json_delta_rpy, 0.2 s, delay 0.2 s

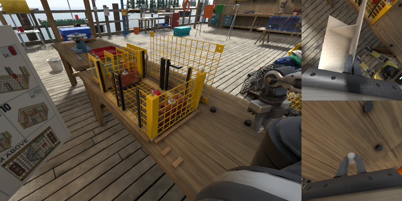R 102 -617 845, -16 -1 -99, -53 -84 9, 23. L 362 128 1178, 19 -28 -94, -83 -56 0, 3. Base. Head -40 36. Camera 107 -56 1236, 62 -52 -59, -64 -77 0

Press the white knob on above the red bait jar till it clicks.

{"right": {"position": {"x": 46.0, "y": 12.2, "z": 31.8}, "rotation": {"roll": -4.2, "pitch": 0.1, "yaw": 14.7}, "grip": 0.00}, "left": {"grip": 0.00}}
